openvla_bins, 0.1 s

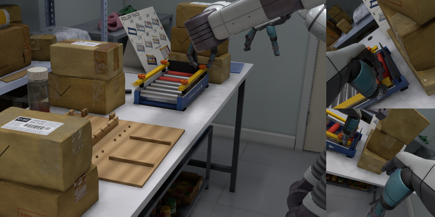R 435 -260 2071, -3 94 34, -80 -23 55, 119, tips 21 -14 152, 30 130 154, 6 130 155. L 170 -194 2024, -3 94 33, 94 14 -32, 33, tips 21 -31 153, 34 -85 155, 9 -85 155. Base. Camera 617, 3 -94 -34

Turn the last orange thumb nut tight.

128 128 128 128 128 128 255 128 128 128 128 128 128 128 128 128 124 133 115 128 128 128 70 128 128 128 128 128 128 128 128 128 128 128 128
